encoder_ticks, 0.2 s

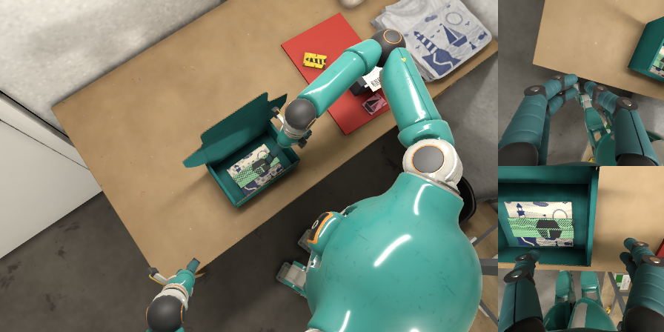R joints 75 65 -52 132 -95 95 6, 361 -169 111, 1 3 -100, -27 -96 -4, 123, tips 0 -71 145, 12 71 146, -12 68 146. L joints 96 103 -83 134 -81 58 -41, 382 270 150, 18 -25 -95, -6 -97 24, 10, tips 0 14 145, 12 -13 147, -12 -12 147. Torso joints 449. Base. Camera 271 154 1112, 14 -21 -97, -82 -57 0
2899,2787,1455,3544,973,3131,2122,123,0,-71,145,12,71,146,-12,68,146,3144,3216,1106,3570,1129,2708,1585,10,0,14,145,12,-13,147,-12,-12,147,449,0,0,2048

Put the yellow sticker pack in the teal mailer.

2817,2944,1511,3612,1012,3077,1996,112,0,-70,145,12,58,146,-12,55,146,3144,3215,1106,3570,1128,2709,1585,10,0,14,146,12,-14,147,-12,-13,147,449,0,0,2048
